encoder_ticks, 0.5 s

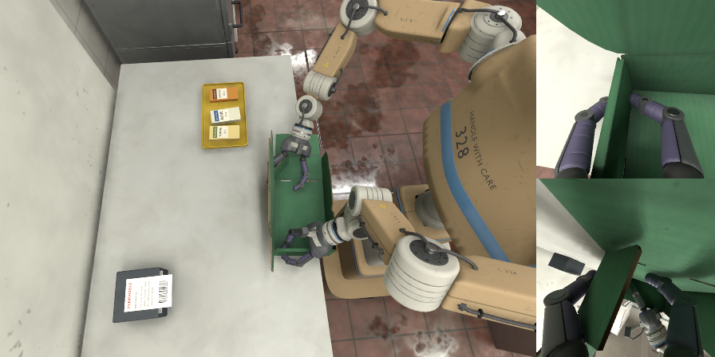R joints 79 39 -122 91 6 7 -37, 472 -102 25, 35 78 -52, -93 22 -30, 68, tips 0 -48 146, 0 37 145. L joints 92 -12 -129 87 -74 -41 -71, 492 105 27, 73 17 -66, 9 -98 -15, 4, tips 0 13 144, 0 -8 144. Torso joints 550. Base. Camera 554 218 867, -4 -38 -93, -100 8 1
2943,2494,655,3080,2117,2131,1630,68,0,-48,146,0,37,145,3093,1913,583,3042,1210,1578,1241,4,0,13,144,0,-8,144,550,0,0,2048

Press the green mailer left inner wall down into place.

2937,2490,650,3075,2115,2125,1622,77,0,-47,146,0,47,146,3054,1903,578,3017,1194,1526,1258,0,0,7,142,0,4,139,550,0,0,2048
